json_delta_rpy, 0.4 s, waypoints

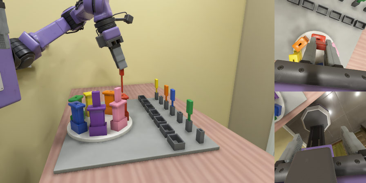R 335 -130 1177, 0 0 -100, 0 -100 0, 94. L 503 211 1101, 30 16 -94, 48 -87 0, 23. Base. Camera 646 -385 1174, -14 95 -27, 99 14 -1

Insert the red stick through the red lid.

{"left": {"position": {"x": 0.1, "y": 0.6, "z": -36.9}, "rotation": {"roll": -0.5, "pitch": -0.2, "yaw": 0.0}, "grip": 0.12}, "base": {"forward": 0.1, "left": 0.0, "turn_left": 0.0}}
